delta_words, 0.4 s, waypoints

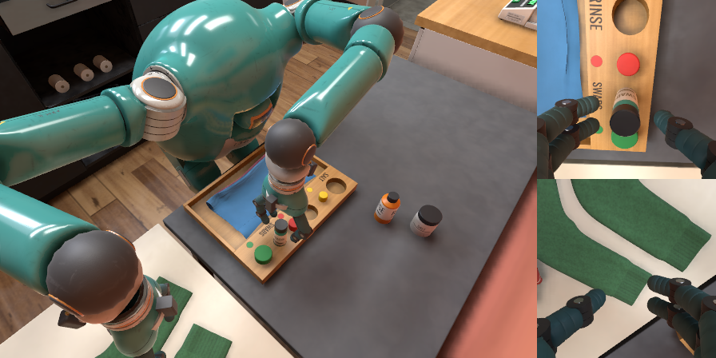R -156 512 111, -1 100 -1, -16 1 99, 38, tips 0 -28 145, 12 27 146, -12 27 146. L 30 564 326, -1 100 1, 72 1 -69, 51, tips 0 35 145, 12 -33 146, -12 -33 147. Base. Camera 654, 0 79 62, 100 -1 0

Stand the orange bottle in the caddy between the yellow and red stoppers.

R right 0 close 1t500499500i500500500m500501500 L right 62 up 41 away 19 open 11t500505500i500495500m500495500 B500500500
